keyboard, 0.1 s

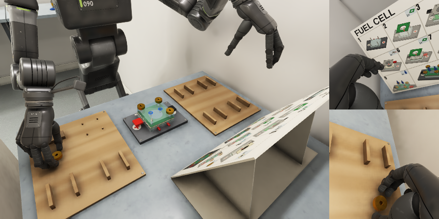R -287 429 311, 1 100 0, 6 0 -100, 36, tips 15 21 124, 24 72 125, 6 72 125, -10 40 66, -21 39 59. L 241 211 489, 0 100 0, -80 0 59, 96, tips 15 12 123, 21 -106 124, 4 -106 125, -13 -107 122, -28 -105 102. Base. Camera 446, 2 64 77, 100 -3 0

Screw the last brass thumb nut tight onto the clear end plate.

R> x5 thumb 0 4 0 index 0 -4 0 middle 0 -4 0
